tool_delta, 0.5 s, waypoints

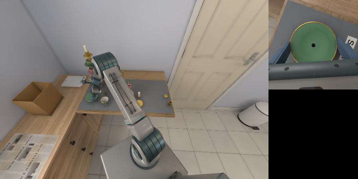R -378 683 542, -45 87 -19, -39 0 92, 104. Base. Head -31 48. Camera 1553, 0 74 67, 100 0 0

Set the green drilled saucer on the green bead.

R517467314507500487491 B500500500 E501500
